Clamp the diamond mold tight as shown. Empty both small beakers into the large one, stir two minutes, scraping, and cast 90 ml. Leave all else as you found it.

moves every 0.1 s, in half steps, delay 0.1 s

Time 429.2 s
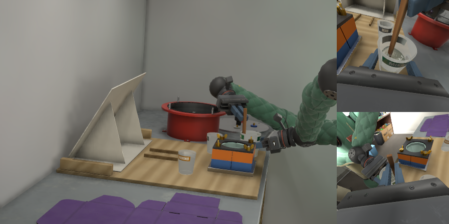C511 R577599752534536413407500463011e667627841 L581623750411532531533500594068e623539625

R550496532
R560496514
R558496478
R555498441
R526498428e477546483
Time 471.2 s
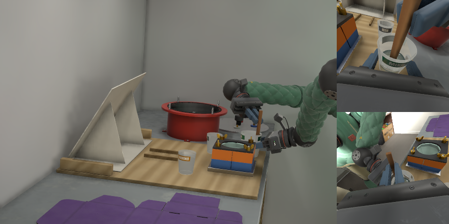C511 R591600747534537413407499463011e683592852 L581623750411532531533500594068e623539625

R491498555
R472498546
R461498529
R453498510
R455496489
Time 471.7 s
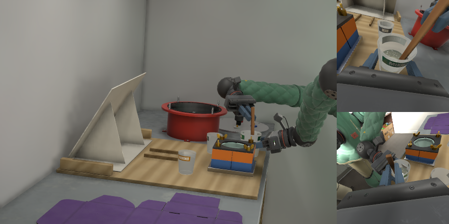C511 R585600758535537414407500463011e684592852 L581623750411532531533501594067e623539625

R464496468
R481496454
R498498445
R515498445
R532498450
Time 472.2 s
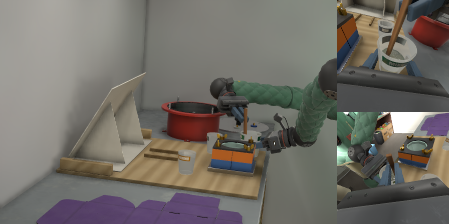C511 R579600749535537414407500462011e674594849 L581623750411532531533500594067e623539625

R546500461
R555500481
R554500505
R543498531
R526498551
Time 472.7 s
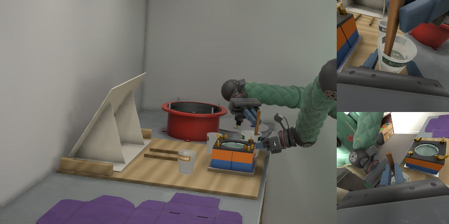C511 R590600744534537413407499463011e680593851 L581623750411532531533500594068e623539625

R508498558
R491498555
R472498546
R461498529
R453498510
